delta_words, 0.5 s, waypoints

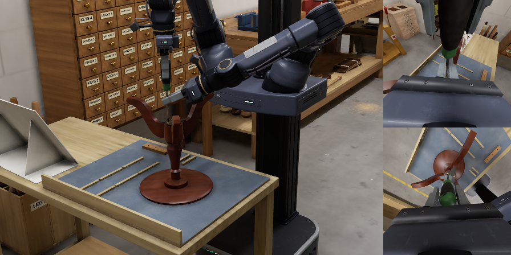R -95 428 1546, -1 100 0, -8 0 100, 41. L -95 521 1548, -89 42 16, 18 0 98, 5. Base. Camera 848, -1 37 93, 100 3 0

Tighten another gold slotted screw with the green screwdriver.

R right 2 up 1 near 1 ccw 61 L right 1 tipaway 0 close 5 B500500500
